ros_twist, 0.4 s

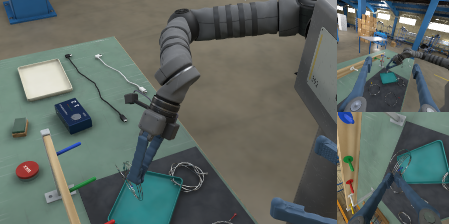R 564 96 999, 42 38 -82, -46 -69 -56, 0. L 332 348 1254, 68 -73 -7, -73 -68 8, 124. Camera 566 682 1660, -10 -77 -63, -99 12 0

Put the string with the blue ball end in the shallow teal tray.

right_twist: {linear: {x: 0.000, y: -0.003, z: -0.027}, angular: {x: 0.08, y: 0.08, z: -0.07}}
right_gripper: {position: 0.000}
left_twist: {linear: {x: 0.000, y: 0.000, z: 0.000}, angular: {x: 0.00, y: 0.00, z: 0.00}}
left_gripper: {position: 0.124}
